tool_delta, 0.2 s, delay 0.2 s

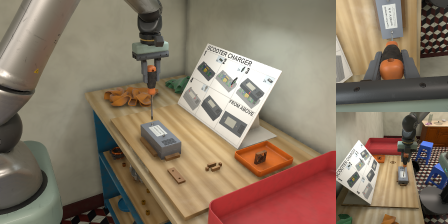R -55 345 932, 0 100 0, -90 0 -44, 32. Camera 1391, 0 45 89, 100 -1 0

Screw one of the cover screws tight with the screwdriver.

R499501502500500498490
